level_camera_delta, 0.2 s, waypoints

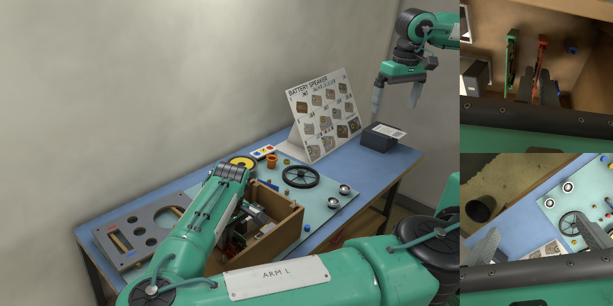R 445 364 858, 0 100 0, -95 0 -30, 110. L -13 647 636, -7 100 7, -72 0 -69, 11. Base. Camera 716, 0 51 86, 100 0 0

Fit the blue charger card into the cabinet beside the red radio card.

R500500500500500500500 L501499500500500500505 B500500500
